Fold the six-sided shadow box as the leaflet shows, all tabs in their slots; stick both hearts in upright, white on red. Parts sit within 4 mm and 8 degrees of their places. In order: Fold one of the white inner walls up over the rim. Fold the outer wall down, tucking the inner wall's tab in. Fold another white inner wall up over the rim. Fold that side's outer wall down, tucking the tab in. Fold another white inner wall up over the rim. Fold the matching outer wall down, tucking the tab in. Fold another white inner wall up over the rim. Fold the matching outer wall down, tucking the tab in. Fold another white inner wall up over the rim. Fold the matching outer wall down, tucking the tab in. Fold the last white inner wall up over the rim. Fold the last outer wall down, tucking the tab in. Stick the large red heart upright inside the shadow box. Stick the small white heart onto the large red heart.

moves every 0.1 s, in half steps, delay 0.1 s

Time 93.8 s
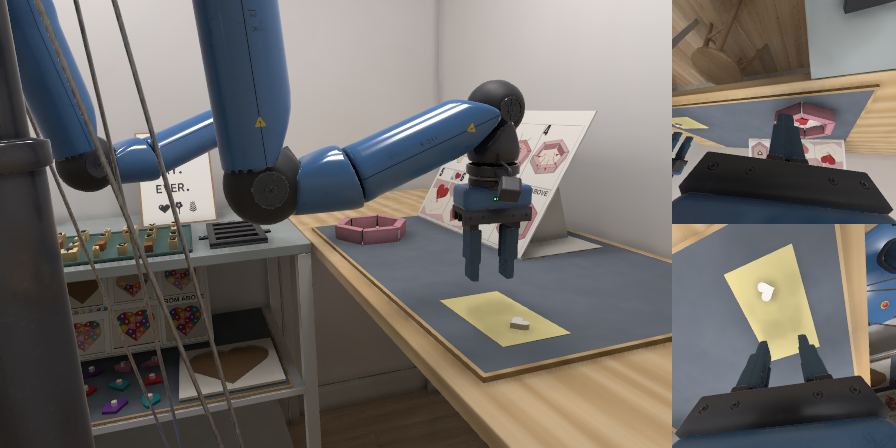C514 R555564412500600501402500482040e479523396 L482554513557582493513500599000e394521461

R518538436497484501500
R509528466498492499500
R503510488
hold
R500500500498500499500
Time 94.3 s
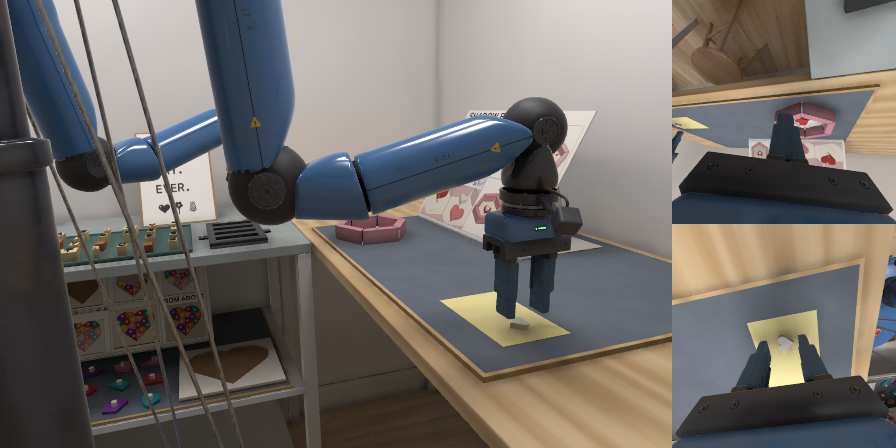C514 R558570400500600501404500472040e480523395 L482554513557582493513500599000e394521461

hold
R496510502
R494520506
R494522506500498500500
R496516502
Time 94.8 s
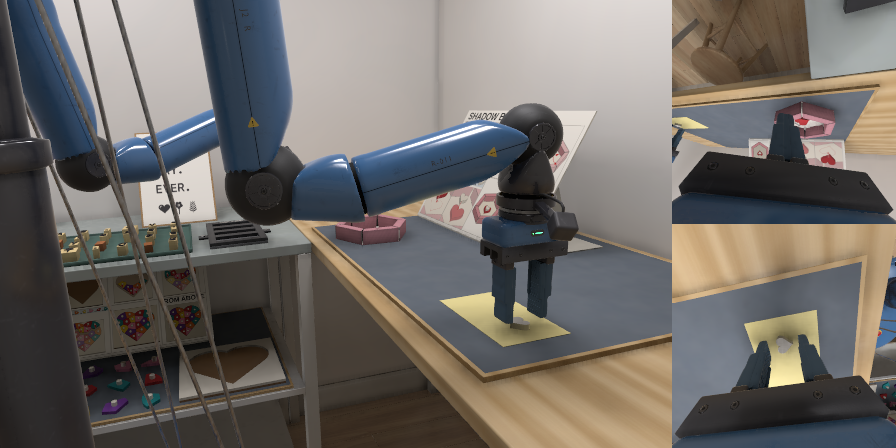C514 R558572400500600500404500472040e479523395 L482554513557582493513500599000e394521461

R500508500
R500502500
R500500500
hold
R500500500500500500478
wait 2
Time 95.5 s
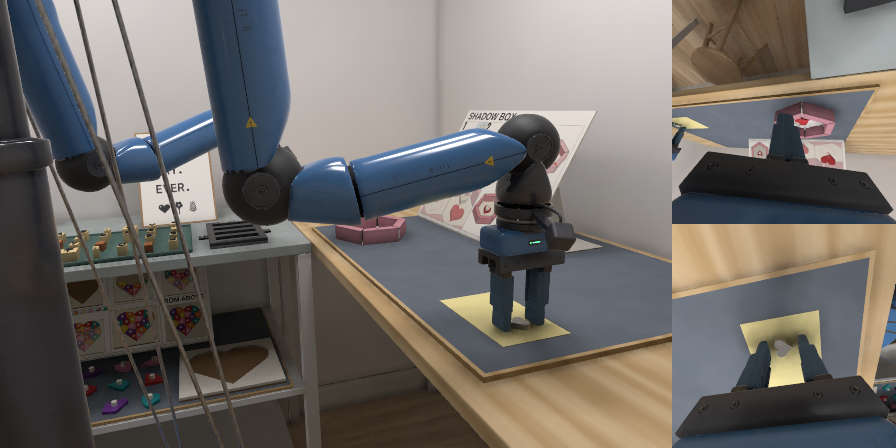C514 R557574401500600500404500471040e478523395 L482554513557582493513500599000e394521461

hold
hold
hold
R500494500
R500468500
R497442508500502500500
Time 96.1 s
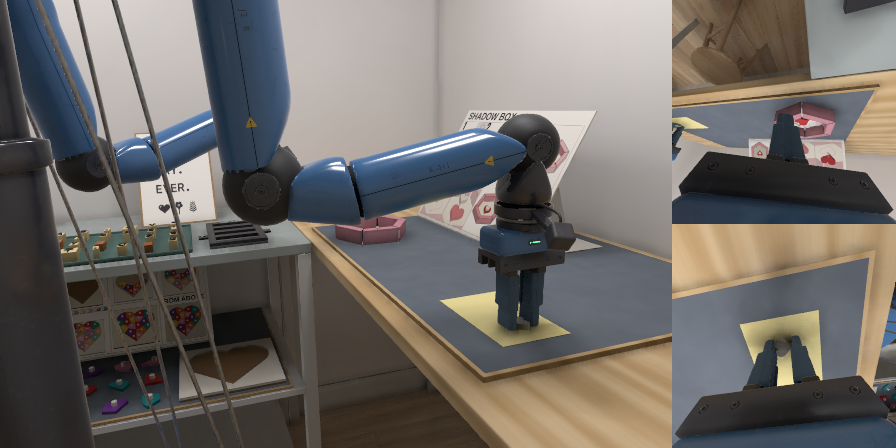C514 R557573401500600500404500471023e478523395 L482554513557582493513500599000e394521461

R486446541500512500500
R474466576500520500500
R467484599500526500500
R465496610502528501500
R464502612502528501500
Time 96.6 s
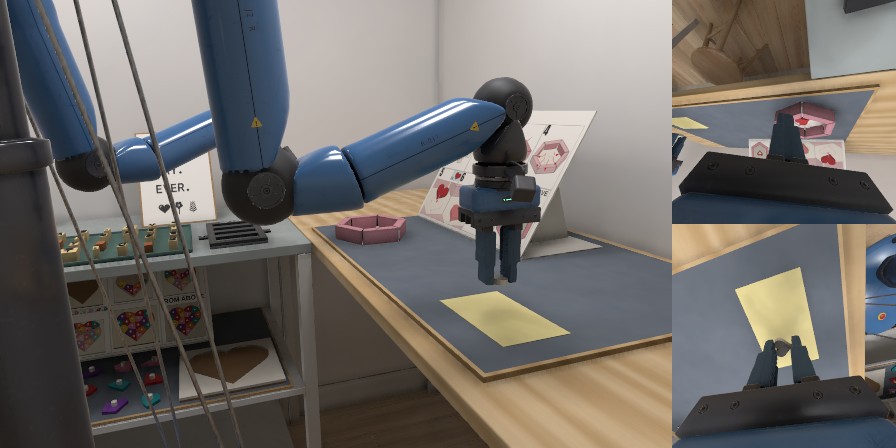C514 R553563415501600499401501484023e477523396 L482554513557582493513500599000e394521461

R464502612502530501500
R463502613502530501500
R464502612502530501500
R466502613502530501500
R465502614502530501500
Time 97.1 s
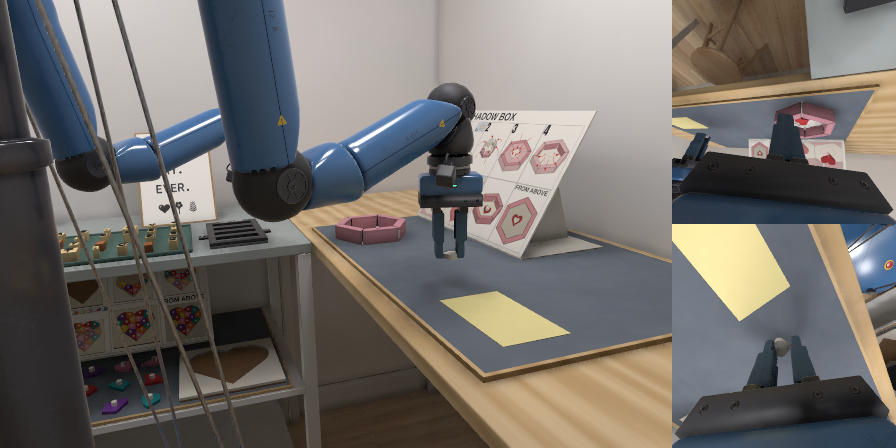C514 R543563446500600499401501512023e481523400 L482554513557582493513500599000e394521461

R465502614502530501500
R465502614503530499500
R463502613503530499500
R463500613502530501500
R465500614502530501500
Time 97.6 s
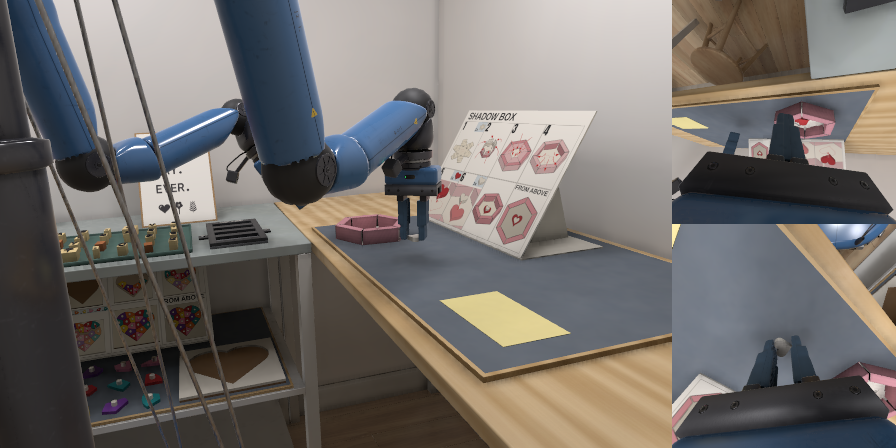C514 R532564480501600499409501542023e489519418 L482554513557582493513500599000e394521461

R466500613502528501500
R463502613502528501500
R463502613502530501500
R463500613503530499500
R466500608503528499500
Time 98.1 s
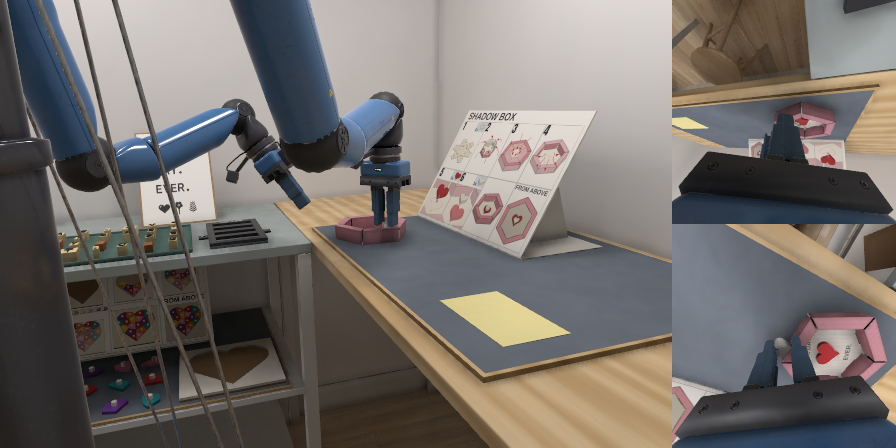C514 R524564508500600499423500563023e492512436 L482554513557582493513500599000e394521461

R476502577502518501500
R487504544
R494504517
hold
R501500498
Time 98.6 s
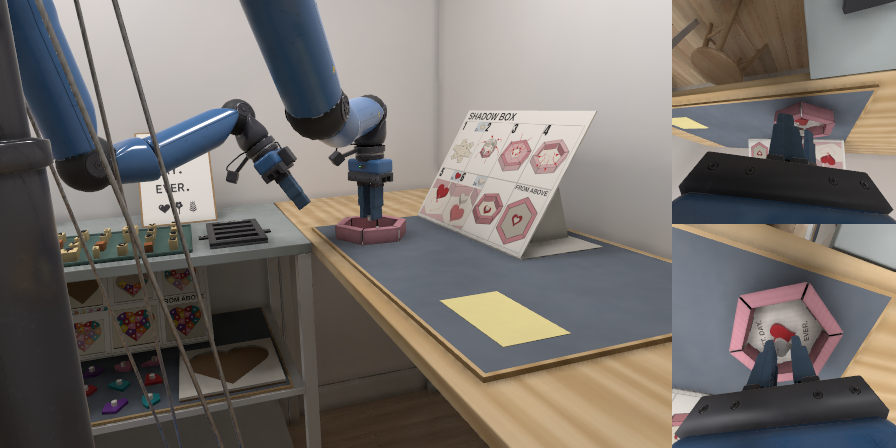C514 R518565526500600500432500573023e493502450 L482554514557582493513500599000e394521461

hold
R500504500
R500524500
R500540500
R500532500
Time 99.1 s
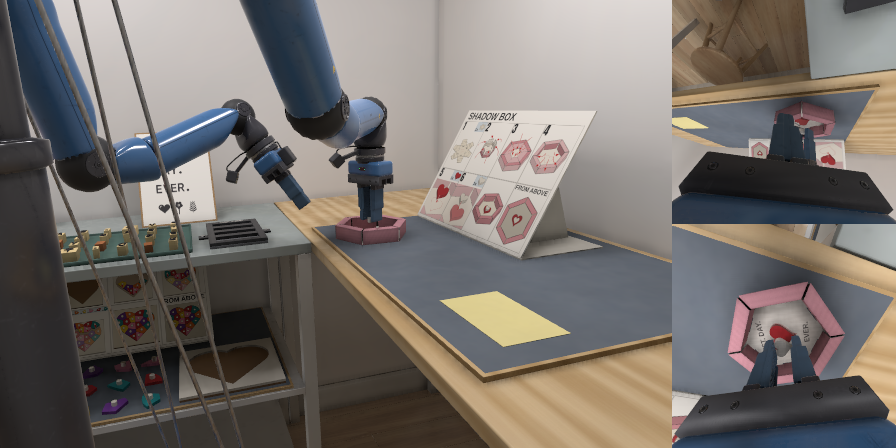C514 R518567526500600500432500573023e493502450 L482554513557582493513500599000e394521461

R500516500
hold
hold
R500502500500500500510
R500502500500500500508
hold
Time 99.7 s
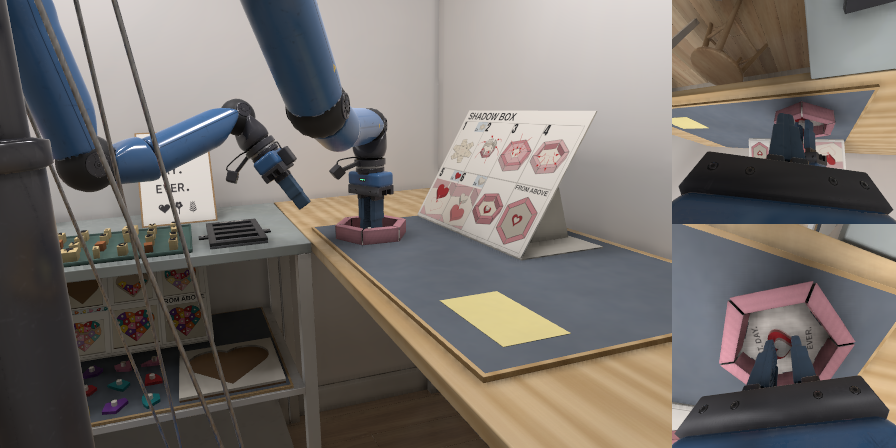C514 R518572526500600500432500573023e493502451 L482554513557582493513500599000e394521461

hold
hold
hold
R500496500
R500488500
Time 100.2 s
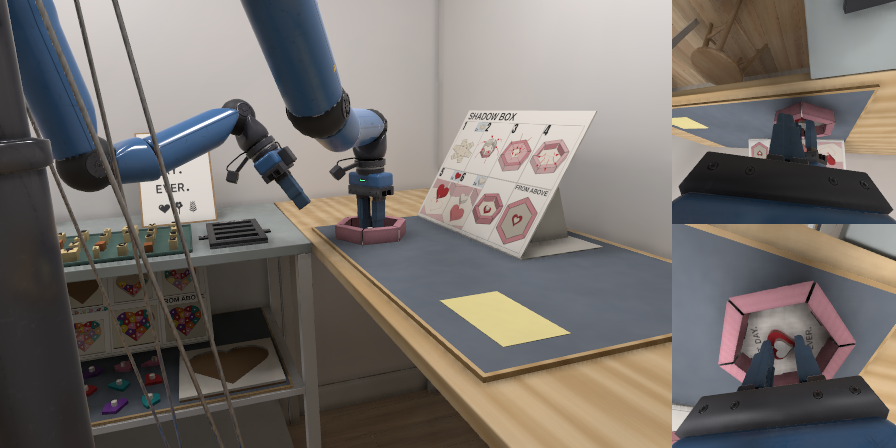C514 R518572526500600500432500573031e493502451 L482554514557582493513500599000e394521461

R498484499
R499488497
hold
hold
hold
R499498502500500500469
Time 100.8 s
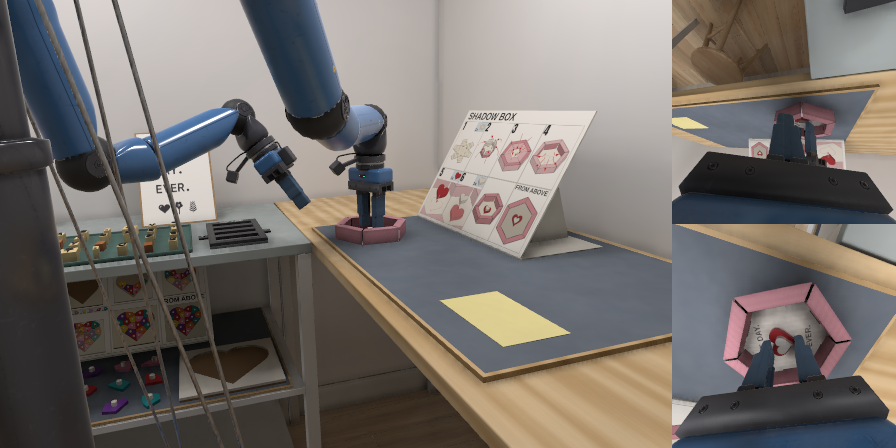C514 R518570526500600500432500573031e493502450 L482554513557582493513500599000e394521461

hold
R500500500
hold
hold
hold
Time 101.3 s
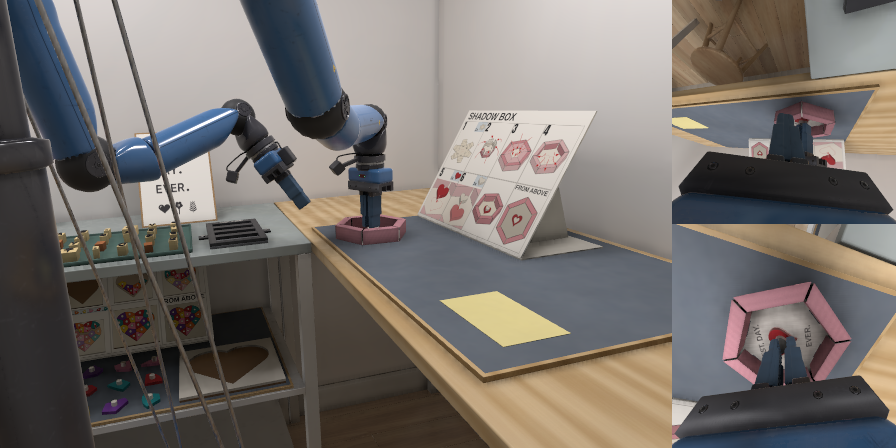C514 R518570526500600500432500573000e493502451 L482554513557582493513500599000e394521461

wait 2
R500500500
R500504500
R500508500
R500510500
R500508500
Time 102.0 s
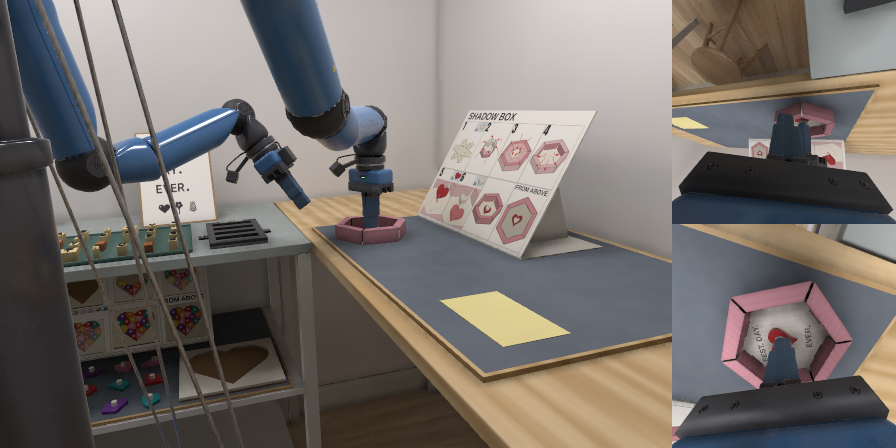C514 R518571526500600500432500573000e493502451 L482554513557582493513500599000e394521461

hold
hold
R498480496498500499540
R495454490
R486444470
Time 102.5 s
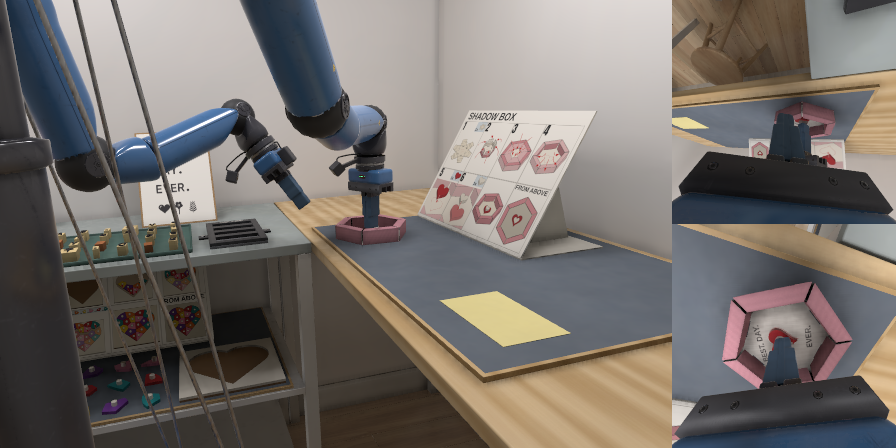C514 R518569526500600500432500573000e493502451 L482554513557582493513500599000e394521461

R473450445
R464458433
R463460430
R466462430502500501500
R469468436503500499500
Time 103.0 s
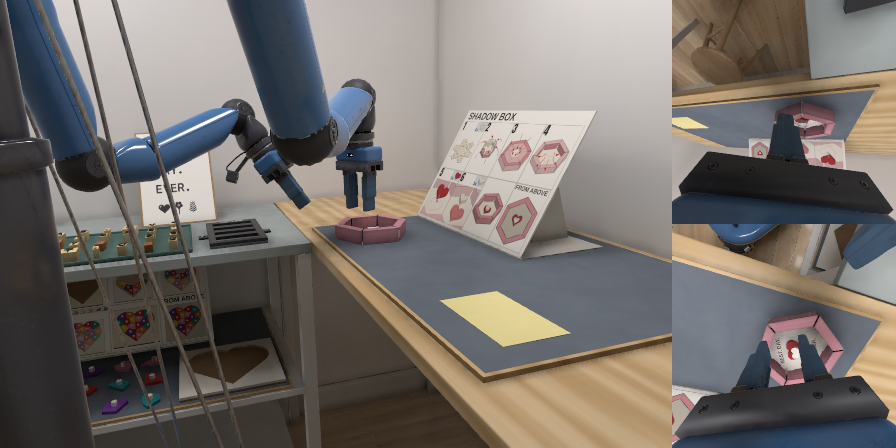C514 R511556512501600500432500573040e488512437 L482554513557582493513500599000e394521461

R479480461
R492492486
hold
hold
hold
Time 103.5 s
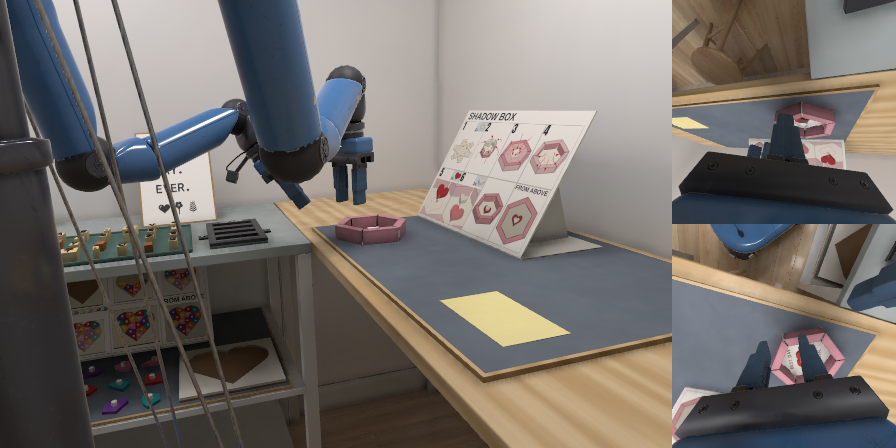C514 R506551503501600502432499573040e485516429 L482554513557582493513500599000e394521461

R500500500
hold
hold
hold
hold
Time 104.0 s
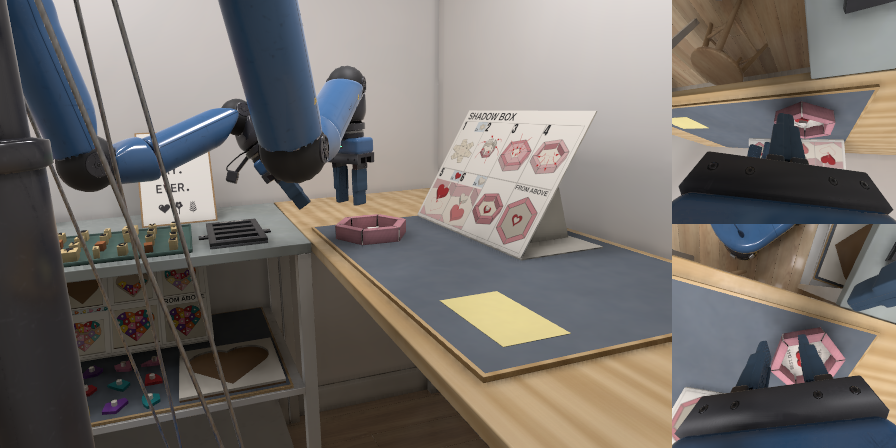C514 R506551503501600501432499573040e485516429 L482554513557582493513500599000e394521461

hold
hold
hold
hold
hold
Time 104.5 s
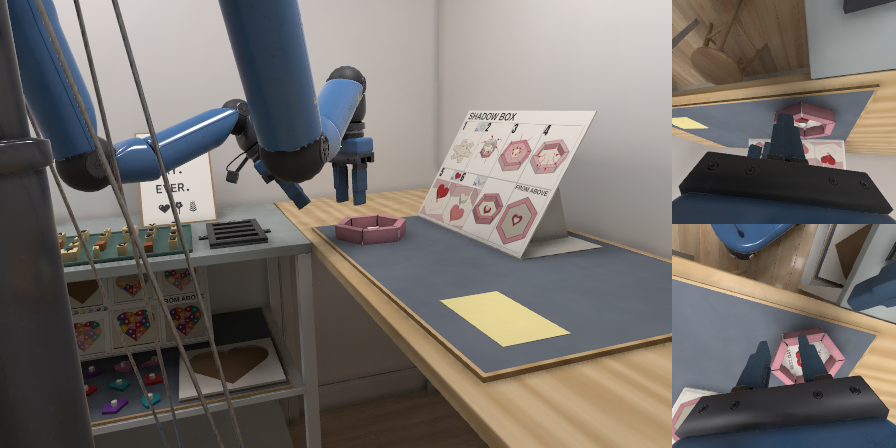C514 R506551503501600501432499573040e485516429 L482554513557582493513500599000e394521461

done
